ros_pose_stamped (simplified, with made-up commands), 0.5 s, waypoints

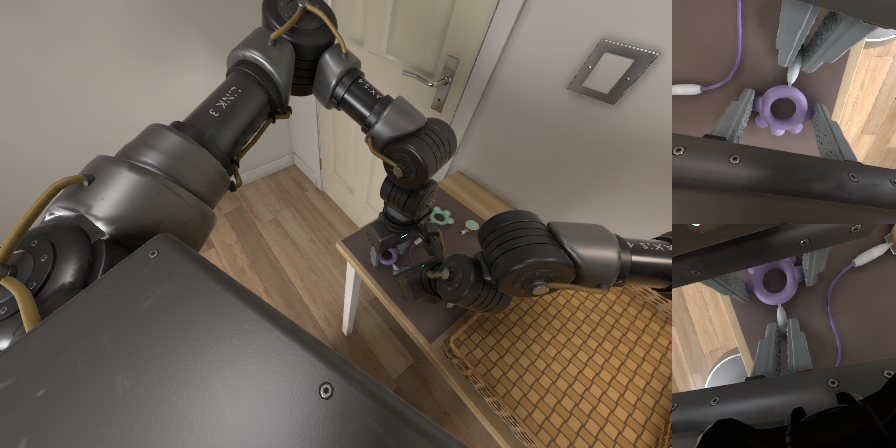R 406 57 26, 29 47 -83, 85 -53 0, 9. L 435 104 24, 0 0 -100, -85 52 0, 62. Base. Camera 113 41 534, 51 33 -79, 55 -84 0
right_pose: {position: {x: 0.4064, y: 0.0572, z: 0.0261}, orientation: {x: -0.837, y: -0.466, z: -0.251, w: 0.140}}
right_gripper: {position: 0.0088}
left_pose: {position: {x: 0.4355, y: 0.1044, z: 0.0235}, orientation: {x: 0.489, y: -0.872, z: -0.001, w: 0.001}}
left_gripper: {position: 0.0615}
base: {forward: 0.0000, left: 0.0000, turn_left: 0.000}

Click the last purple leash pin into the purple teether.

right_pose: {position: {x: 0.4080, y: 0.0602, z: 0.0268}, orientation: {x: -0.833, y: -0.465, z: -0.264, w: 0.145}}
right_gripper: {position: 0.0000}
left_pose: {position: {x: 0.4317, y: 0.0973, z: 0.0238}, orientation: {x: 0.487, y: -0.873, z: 0.006, w: 0.012}}
left_gripper: {position: 0.0381}
